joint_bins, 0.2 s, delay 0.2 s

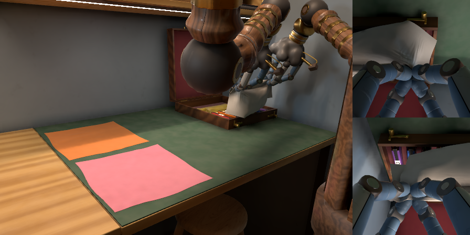R joints -6 -7 25 124 15 -89 -70, 575 -367 165, 50 5 -86, 49 81 33, 9, tips 0 -16 176, 12 -1 175, -1 13 175, -11 1 174. L joints -17 13 -41 104 -15 -92 17, 542 -188 162, 52 -8 -85, -66 59 -46, 6, tips 0 15 176, 12 0 175, 0 -11 174, -13 -1 175. Torso joints 529. Base. Camera -223 471 324, 85 -46 -28, -47 -88 3

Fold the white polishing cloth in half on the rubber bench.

128 132 128 122 127 130 126 0 128 128 128 128 128 128 128 128 128 128 128 128 128 131 129 122 130 131 129 0 128 128 128 128 128 128 128 128 128 128 128 128 128 128 128 128
